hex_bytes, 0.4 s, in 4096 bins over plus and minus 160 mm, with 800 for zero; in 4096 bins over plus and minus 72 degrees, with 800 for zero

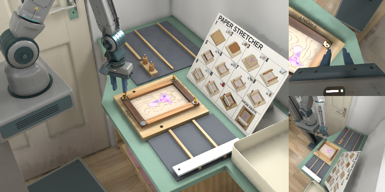R -163 1001 1243, -1 100 0, -91 -1 40, 34. Base. Camera 1065, -4 64 76, 100 7 0

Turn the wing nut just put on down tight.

9A0734807800800800B097FE800801
